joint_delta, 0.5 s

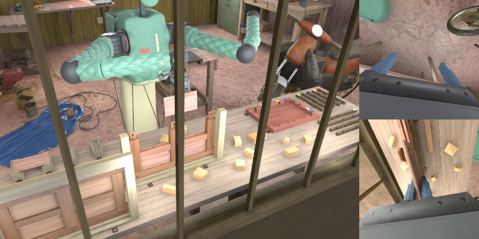R joints 97 41 -84 97 90 -96 -29, 834 -176 344, 12 -1 -99, -99 9 -12, 13. L joints 87 15 80 124 86 101 41, 247 768 282, 0 0 -100, 0 100 0, 110. Torso joints 667. Base. Camera 1906 -812 1038, -73 43 -54, 51 86 0

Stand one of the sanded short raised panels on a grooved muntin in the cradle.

R501423502369544463456487 L502500497502498501498500 T498 B500500500
